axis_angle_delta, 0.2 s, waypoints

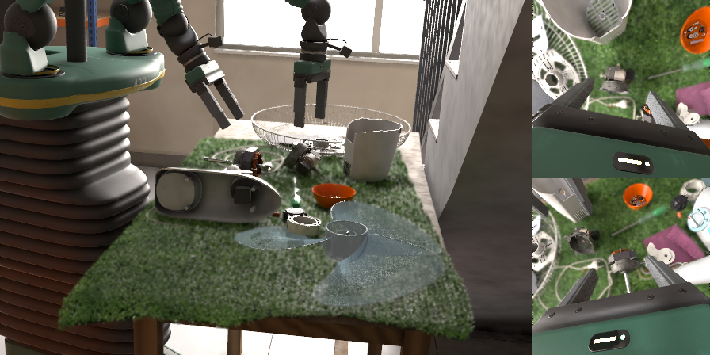R 416 82 149, 58 7 -81, 11 -99 0, 94. L 574 202 147, 0 0 -100, -14 -99 0, 102. Base. Camera 1136 -1478 555, -35 88 -31, 92 38 4

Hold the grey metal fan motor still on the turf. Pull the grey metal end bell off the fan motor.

done
